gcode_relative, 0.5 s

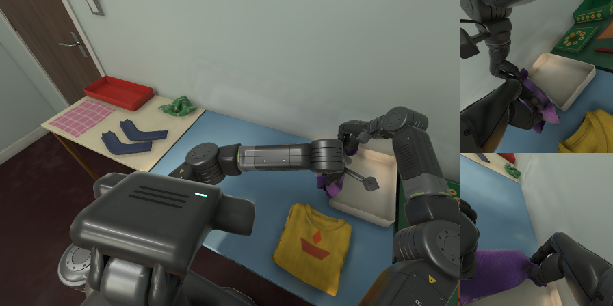R 704 -192 150, 2 4 -100, 63 78 4, 4, tips 19 29 125, 21 49 125, 5 48 126, -12 47 122, -27 49 109. L 552 -186 150, 3 -1 -100, -94 33 -3, 4, tips 11 -33 125, 23 -50 125, 4 -54 127, -13 -49 123, -27 -49 109. Base. Camera 77 -105 725, 58 33 -74, 45 -89 -5

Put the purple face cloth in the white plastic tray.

T1 G91 G1 X0.3 Y-1.3 Z-0.3 A0.0 B0.0 C0.0 S0.0
T2 G91 G1 X0.2 Y-1.3 Z-0.3 A0.0 B0.0 C0.0 S0.4
M100 (base) 39.4 -103.2 0.5
